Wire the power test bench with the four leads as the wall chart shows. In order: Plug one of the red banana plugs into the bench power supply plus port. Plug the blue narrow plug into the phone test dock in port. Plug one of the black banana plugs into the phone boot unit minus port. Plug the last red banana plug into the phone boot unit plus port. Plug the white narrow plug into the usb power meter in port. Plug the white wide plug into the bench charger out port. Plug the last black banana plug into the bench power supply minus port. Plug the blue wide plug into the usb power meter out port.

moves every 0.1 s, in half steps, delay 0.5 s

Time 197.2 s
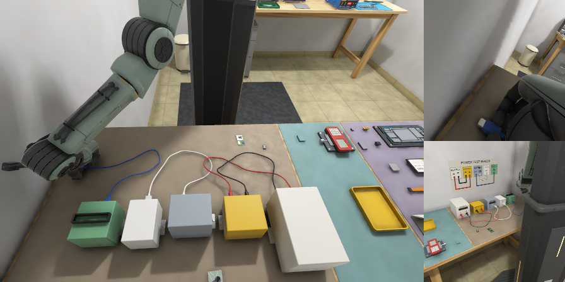C549 R395642338476597498491500600003t522538628i526569630m508552583r487548574e460554376

R501508504
R499502501
R500498503m500501499r500502499
R501494504
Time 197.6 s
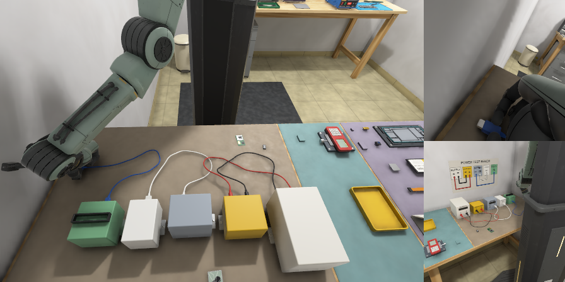C549 R394642338476597498491500600003t522539628i525570631m508552578r487549570e459553375

R501480504499496501500t503510496i502491495
R501462504497492503500t502506498i501494497m500500499
R501450504496488504500t502507497i501493496
R500446503494482505500t502508497i501492496
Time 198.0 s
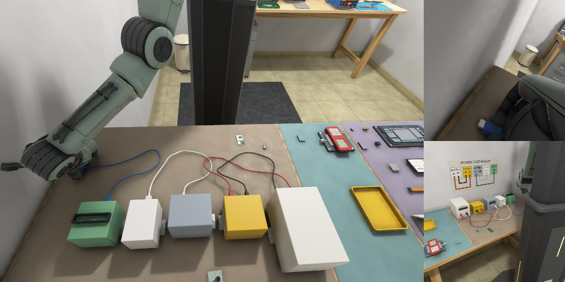C549 R394642338476597498491500600004t521539628i524570631m508553577r487550568e459553375

R500446503491480505500t502510496i502491495
R503442503491480505500t502512495i502489494m500500501
R510436505494478505500t503514494i503487493
R518432505493478504500i503487492
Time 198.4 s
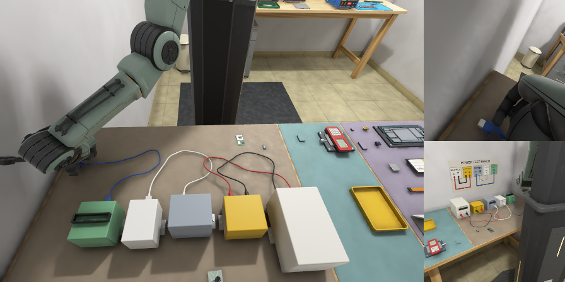C549 R395635338475597495487501599004t522539628i524570631m508554575r487552567e463557380

R534432504491476505500t503516493i503485492
R549434503491474505500
R565440506490472504500
R579446506491470502500
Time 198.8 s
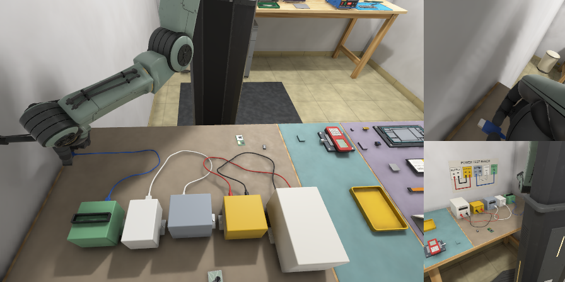C549 R395622338473595486472506596004t522539628i524570631m508554575r487552567e470563390

R592458505491470502500
R598470503493470501500i498485490
R602482501494470500500
R603492497496470501500
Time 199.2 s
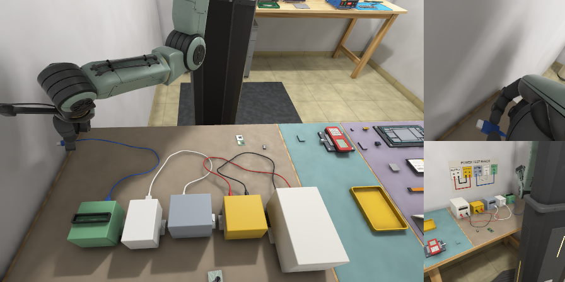C549 R404607338473593475454511588002t522540628i530569631m508554576r487552567e479568400

R605504496497470500500t506515492i492486490
R604514494497468497500
R601520494500470497500
R601522494501472499500t505515493i501485492
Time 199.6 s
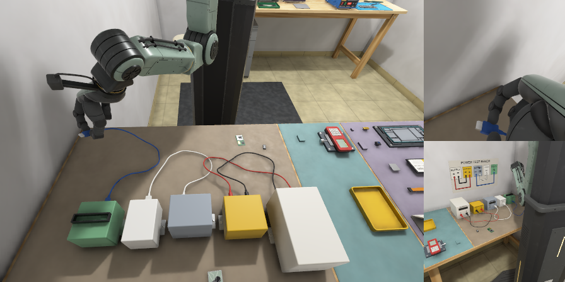C549 R425598338479591464435514575002t521540629i535568631m508554576r487552567e489571414

R601524491503470497500
R601524489503470497500
R600522484504472499500i497484490
R601516480507472499500
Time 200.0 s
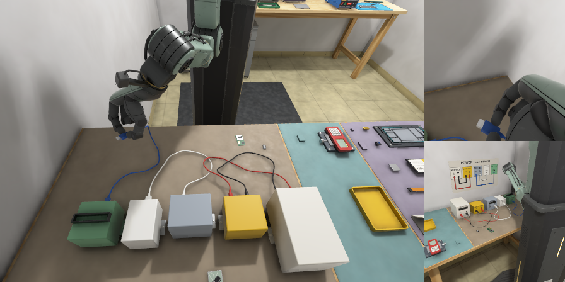C549 R448599336487590459420515558004t523539629i526569631m508554576r487552567e494572427

R597522473508472500500
R586540470510472502500t504516492i500486491
R565562470511474503500
R536586475511474503500
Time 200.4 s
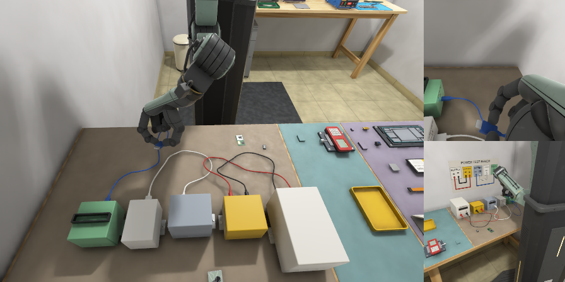C549 R471603334494591459410513541003t524539629i531569632m508554576r487552567e493571433

R512596481511472503500i503487492
R502588487510472505500
R500572492508476506500
R500548494505482506500
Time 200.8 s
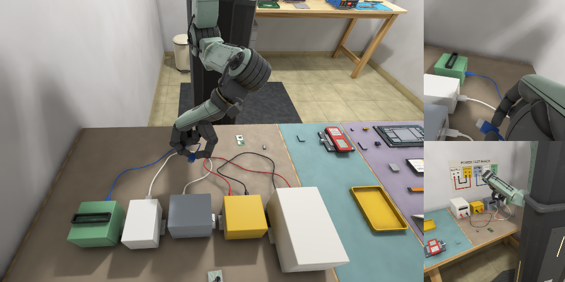C549 R491610328499594465403508523004t525538630i524569631m508554576r487552567e492572428

R500526497503490503500
R499512501
Rt501513494i500490494m500500499
Rt499508496i499494496
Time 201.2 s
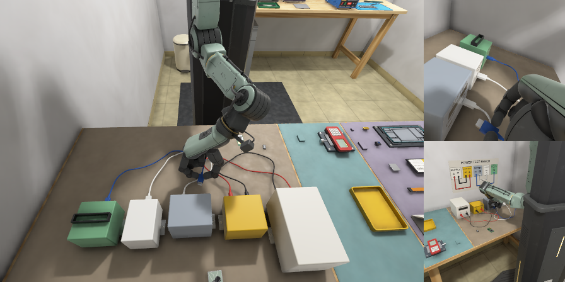C549 R494629324501596474400502504003t526539630i526569631m508554576r487552567e493572425

R499500501
Ri501494497
hold
R496500501
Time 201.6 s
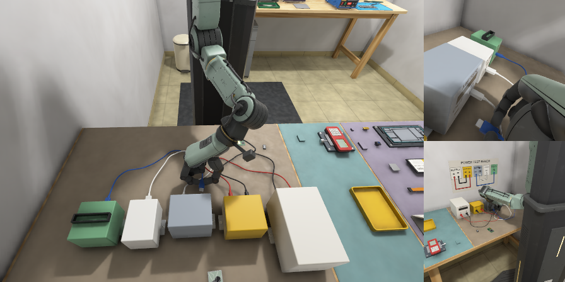C549 R494634323500597476400500498003t526539630i526569631m508554576r487552567e493572424

hold
R496500501
hold
hold
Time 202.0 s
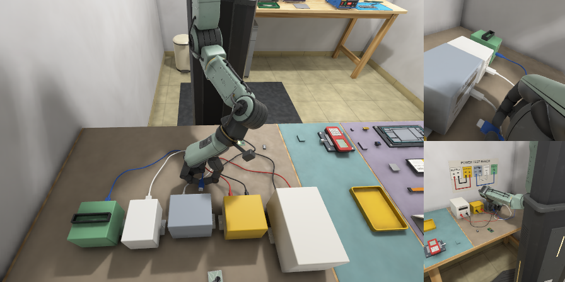C549 R494634323501597476400500498004t525539630i524569631m508554575r487552567e493572425

R501502499
R504504496500498500500t500506497i501495498
R510504491t499505497i501496498m500500501
R516506485t499504497i501497498m500500502r500499501
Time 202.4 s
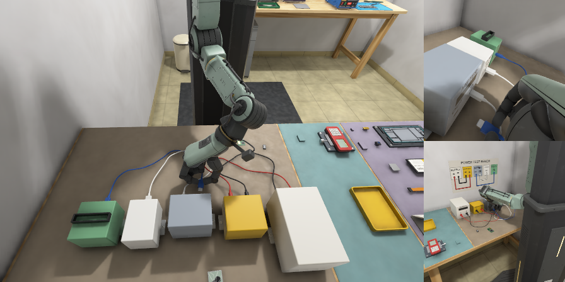C549 R494634323501597476400500498004t525539629i524569631m508554575r487552567e493572425

R518508484t499503498m500500503r500499502
R515510484500498500500i500497499m500499503r500499503
R512516486i500498499m500499503r500499503
R507520490m500499503r500499503
R502518496499498499500
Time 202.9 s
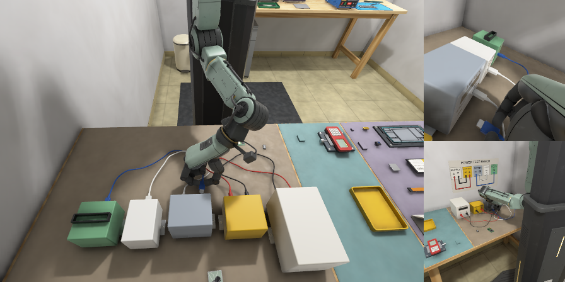C549 R495635321501597476400500497004t525539629i524569631m508554575r487552567e494572423

R499514501m500500502
R497510503
R499508501
R499508501
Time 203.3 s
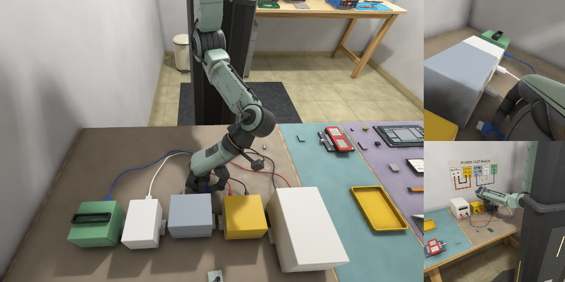C549 R499637317500597476400499496004t523539629i524569631m508553579r487551570e495572418

R500508503
R498508504
R497510503
hold
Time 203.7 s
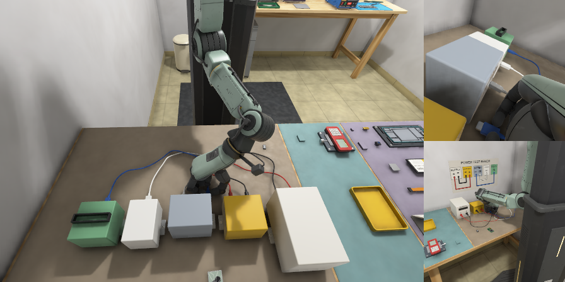C549 R500640316501597476400500495003t523539629i524570631m508553582r487550572e496572417

Rt499503500i500496499r500500501
hold
Rm500500499r500500499
hold
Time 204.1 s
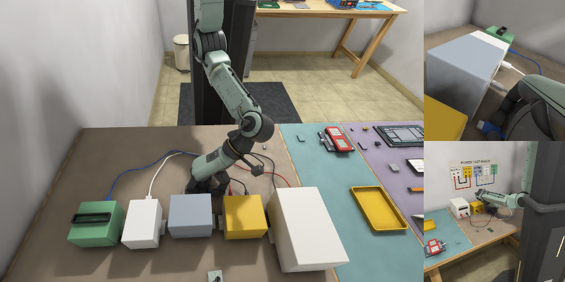C549 R500641316501597476400500495003t523539628i524570631m508553582r487550572e496572417

R498508504t500502500r500500499
Rr500500501
Rm500500501
R498510504t499502500r500500502
Rm500500502
hold
Rr500499501
Rm500500501
Ri501496498m500500502
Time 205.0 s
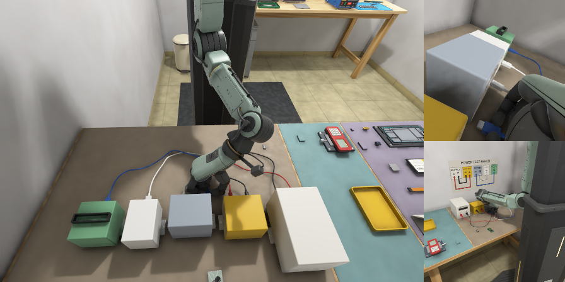C549 R500641316501597475400500495003t523539628i524570631m508553581r487550572e496572417

Rt500507498i502492496m500500501
R498506504t501512495i503487493m500500498r500501498
Rt501515494i503485492m500500496r500500497
Rr500501497
Rm500500496r500501497
Ri499485491r500501497
Rm500501497r500501497
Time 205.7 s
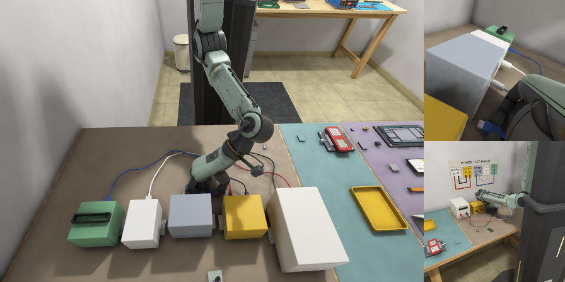C549 R500642316501597475400500495003t523539628i525570631m508553584r487549574e496572417

hold
hold
R490492507503504500500
R480484508503508500500t502512495i503486492m500501499
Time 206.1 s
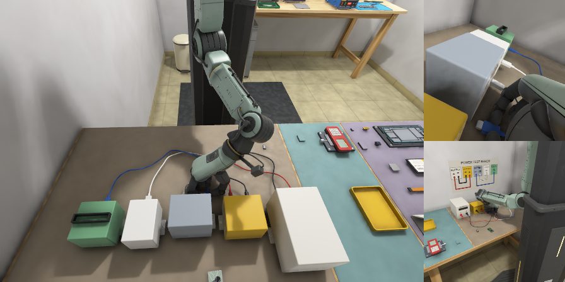C549 R500642316501597476400500495002t524540628i528569631m508553580r487550571e496572417

R474474502501510501500t501510496i502489494r500501499
R473470500501510501500t501508497i501490495m500500499
R483478491t501506498i501492496
R493494487t501504499i501494497
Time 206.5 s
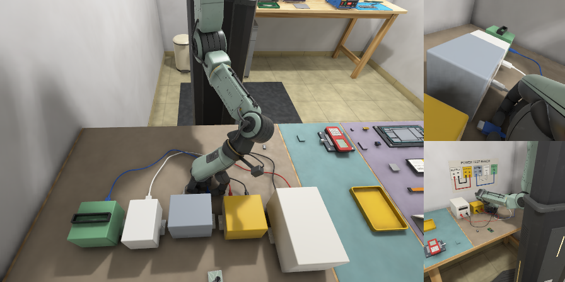C549 R500641316501597475400500495003t522539628i524570631m508554577r487551568e496572417

R499500493501500501500
hold
Rr500500501
Ri501495497
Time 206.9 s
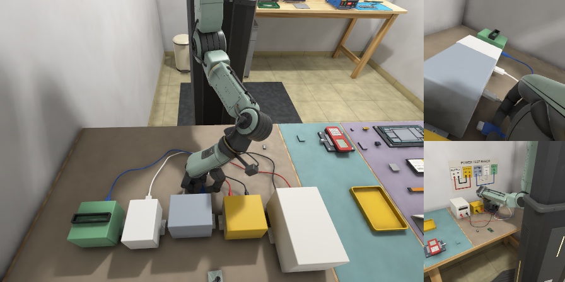C549 R495636316499597477400500502004t522539628i524570631m508554576r487552567e496572416

R499502501
R499502501
R499500501497498497500
R497498503495496494500
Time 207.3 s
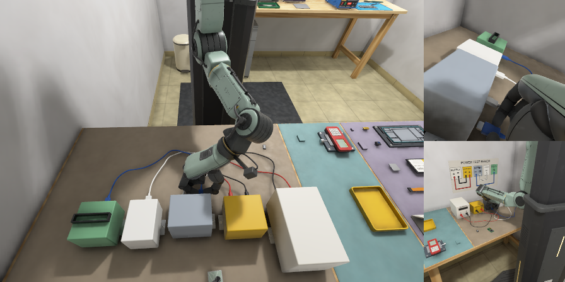C549 R494635314499598478400499502004t523539629i524569631m508554576r487552567e496572414

R497496503493496493500
R497494500493496493500
R497498497495496494500
R497500497
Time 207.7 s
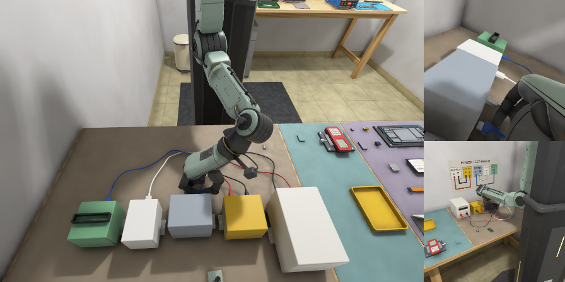C549 R494635314498598478400499502004t523538629i524569631m508554576r487552568e496571414

R499500499
R499500496
R499502496
R499502496
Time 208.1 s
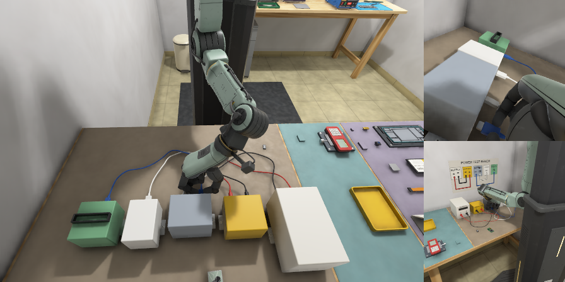C549 R494634314504596474400504499004t523538629i524569631m508554576r487552568e495572418

hold
R500500497t500506498i501494497m500500501r500499500
R500500497i501493496
Rt501507497
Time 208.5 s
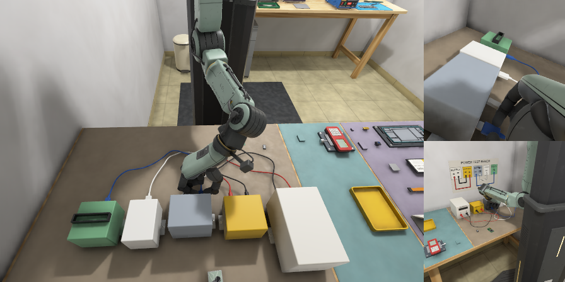C549 R494634313505596473400505498004t523538629i524569631m508554576r487552568e495572418

Rt502508496i502492495
Rt502509496i502491495m500500499
Rt502510496
Rt502515493i502486492m500500501
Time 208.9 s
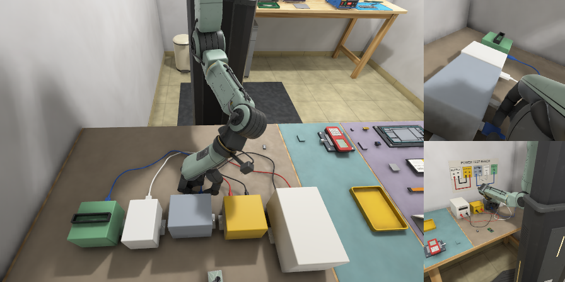C549 R495634312505596473400505498004t522539629i524569631m508554576r487552568e495572417

Rt503520490i504481488m500500501
Rt503521489
R499500499i505480487m500500499
hold
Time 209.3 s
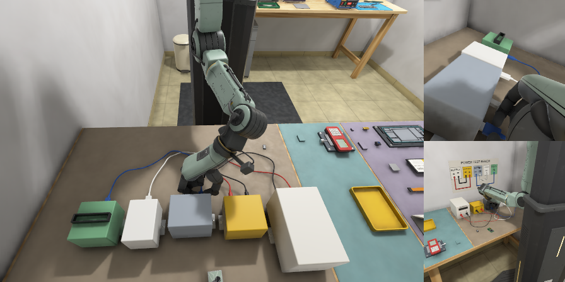C549 R495634312505596473400505499004t522539629i525569631m508554576r487551568e495572417

R499500496500502500500
R500500494
R500500492500502500500
R500500492
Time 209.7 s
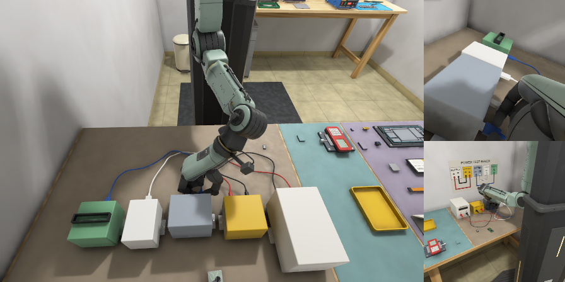C549 R495634312505596473400505499004t521539629i524569631m508554577r487551568e495572417

R502500490499502499500
R502500490499504499500
R502500487
R503500486500502500500t506521489r500501499
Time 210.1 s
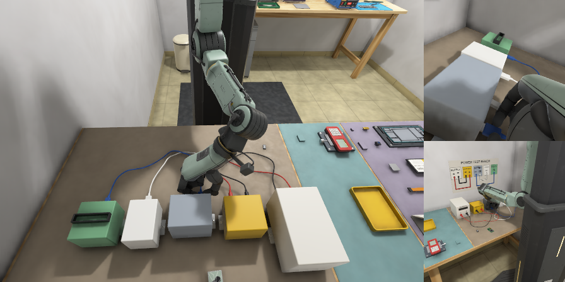C549 R494634312505596473400505500004t521539629i524569631m508554576r487551568e496572416

R503500486
R503500486
R504500483
hold
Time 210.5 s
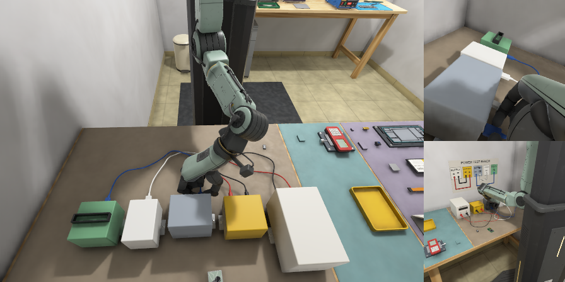C549 R494634311504596473400505502003t520539629i524570631m508554576r487551568e496572415

R504500480
hold
R505502485500502500500
hold
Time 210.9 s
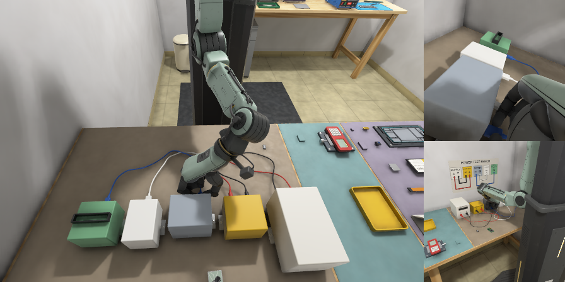C549 R494634311504596473400505503003t519539629i524570631m508554576r487552567e497571413

hold
R500502492
R499502496t508521489i504480487
R499502501
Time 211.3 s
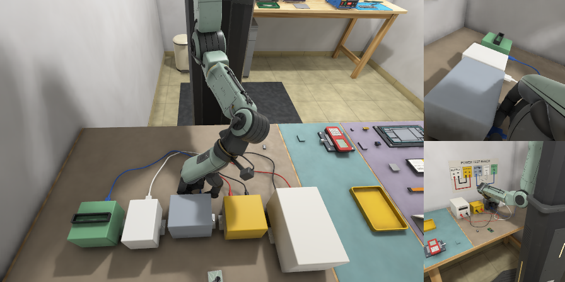C549 R494634309504596473400505503003t519539629i524569631m508554576r487552567e497571410

R498502504
R496502504
R496500504
R496500504
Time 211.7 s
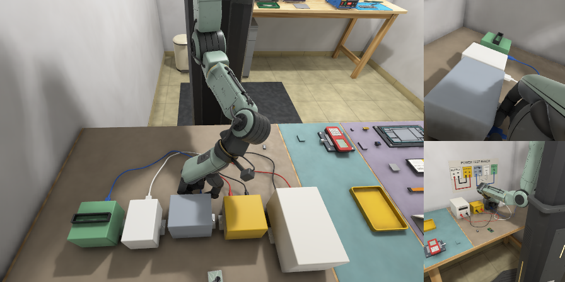C549 R495634309504596473400505504003t519539629i524569631m508554576r487552567e498571409

hold
hold
R494500508
R495500510
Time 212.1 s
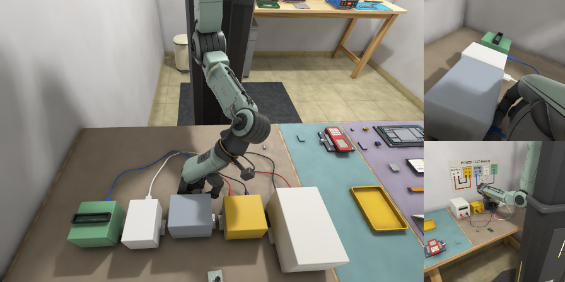C549 R495634310504596473400505504003t521539629i526569631m508554576r487552567e497571411

R497502508500500500500
hold
hold
R497502500
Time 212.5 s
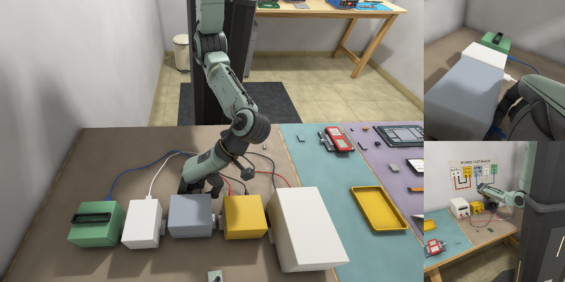C549 R495634310504596473400505504003t521539629i526569631m508554576r487552567e496571413

R499502493
R500500489
R502500487
R502502487t506522488
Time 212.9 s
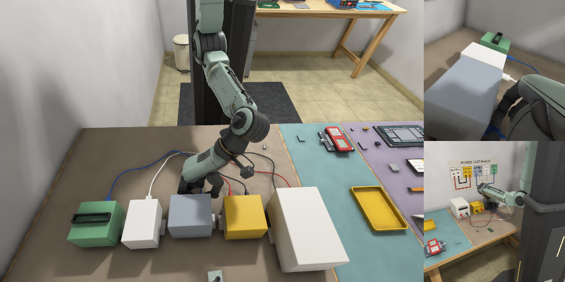C549 R495634310504596473400505503003t523539629i526569631m508554576r487552567e496571414

Rt505517492i502485491
R500502492t502506498i500494498
R499502496t500499500i499500500
Ri498501500
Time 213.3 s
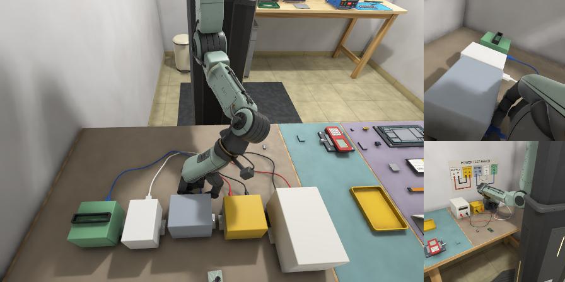C549 R494634310504596473400505504003t522539629i526569631m508554576r487552567e496571413

Rt500499500i499502500
Rt500498500
Rt500496500i499504500
Rt500493500i499509499m500499504r500498504
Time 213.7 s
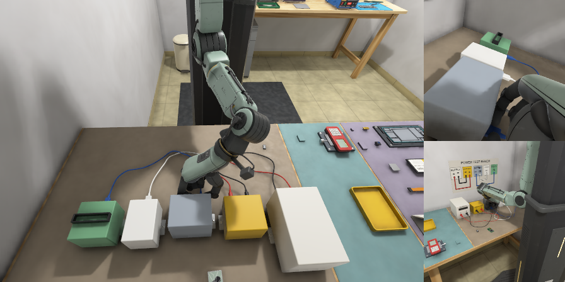C549 R494634310504596473400505504003t522539629i528568631m508554576r487552567e497571412

Rt500496500i498510499m500499507r500497507
Rt501500500m500500507r500497508
Ri498504500m500500507r500499507
Rm500500506r500499505
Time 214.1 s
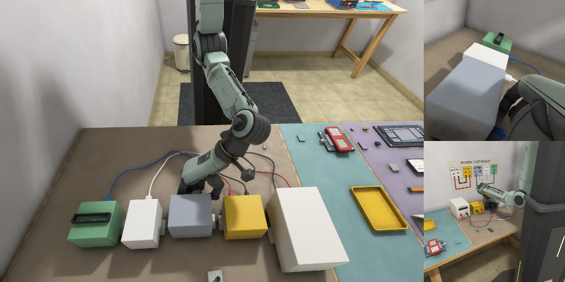C549 R495634309504596473400505503005t522538629i525571631m508554576r487552567e497571412

Ri499500500m500499505r500500503
Rt500501500r500500502
Ri500499501
R498494504i500498501
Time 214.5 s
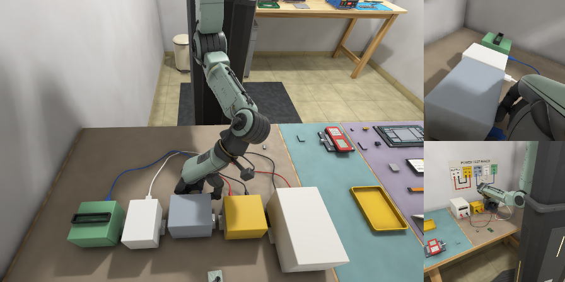C549 R494634309504596473400505503015t522533629i524580630m508553582r487549574e497571413

R498486504
R498472507i500498500
R495458513
R478450520
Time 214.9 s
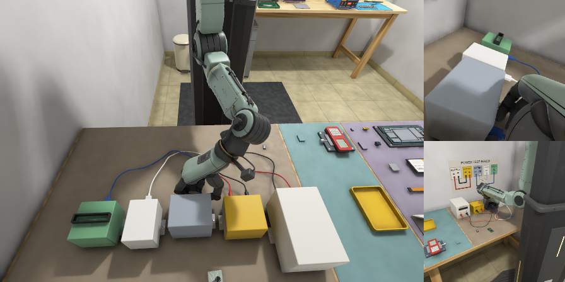C549 R495634309504596473400505504013t522534629i523581630m508552589r487548579e497571413

R454448529
R436456534
R425470537501500499500
R419478536
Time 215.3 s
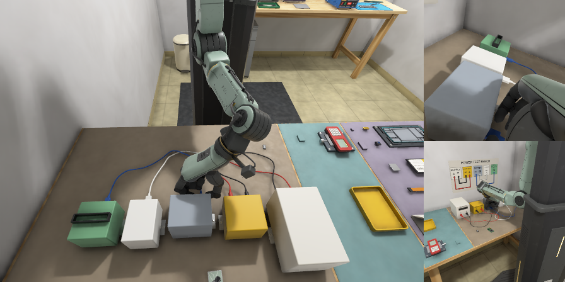C549 R495630310504596473400505503012t522535629i523579631m508552589r487549579e496571414

R419482536503500500500
R419484536
R419486536
R422488534
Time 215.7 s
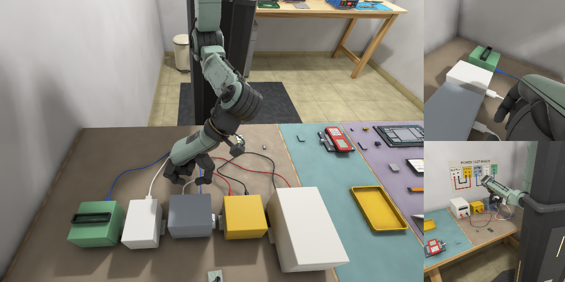C549 R486619315504596473400505503011t522535629i523578631m508552589r487549579e494572420

R432490530501502501500
R451492521
R470496514500500500500
R484500509
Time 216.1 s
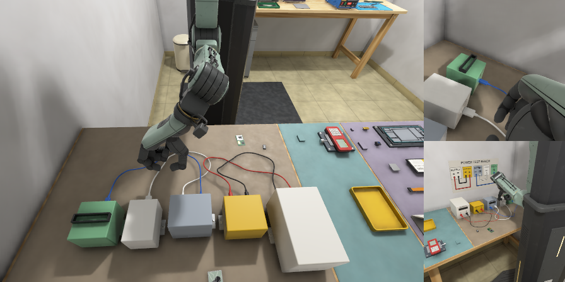C549 R469615323506597475400507503011t522535629i523578631m508552589r487549579e493572428

R493502504501500501500
hold
R499502501
hold
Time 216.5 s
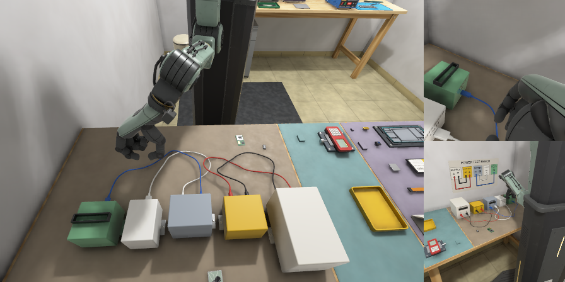C549 R455612329506597475400507503011t522535629i523578631m508552589r487549579e495571432

hold
hold
R497502506
hold
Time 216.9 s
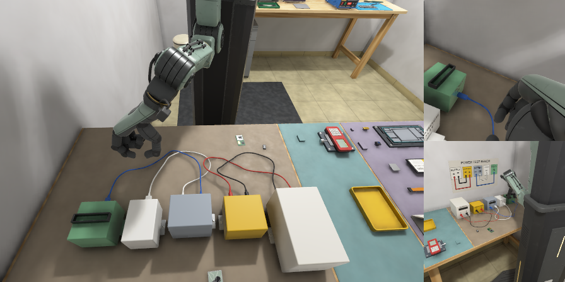C549 R453612329506597476400507503011t522535629i523578631m508552589r487549579e495571432

hold
hold
hold
R506504497t500502500i501498500
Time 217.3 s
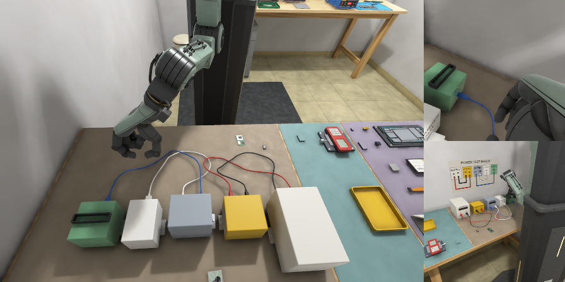C549 R453612329505597476400506503011t522535629i523578631m508552589r487549579e495571432

R517508489500498497500t500501499i501497499
R535514482500494494500t500506497i501493497m500500498r500500498
R551518472499492493500t500501500i500499500m500500501r500500501
R564522466499492493500t500502499i500497499m500500499r500500499
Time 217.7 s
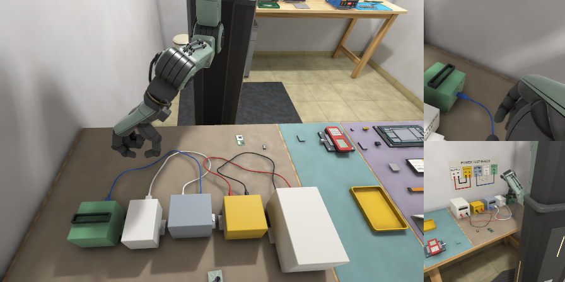C549 R453612330505597476400506503011t522535629i523578631m508552589r487549579e495571432

R572526461500492492500t500498501i500503501m500500501r500500501
R573532458499492490500
R567538457499492490500
R548550464499492493500
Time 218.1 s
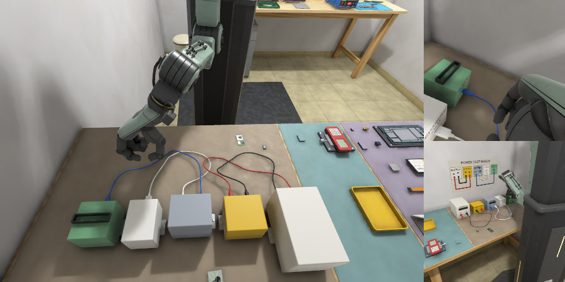C549 R458613327508597476400508501007t523537628i524574630m508552589r487549579e495572431

R530558470499494496500
R515556481
R506546489
R502532496
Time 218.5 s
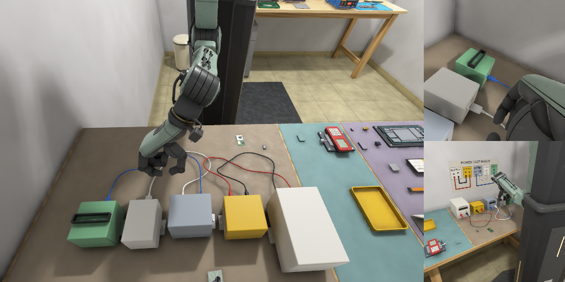C549 R474619318514596476401513495007t522538628i524575630m508552589r487548579e494572425

R499518499
R497508500
R497504503
hold
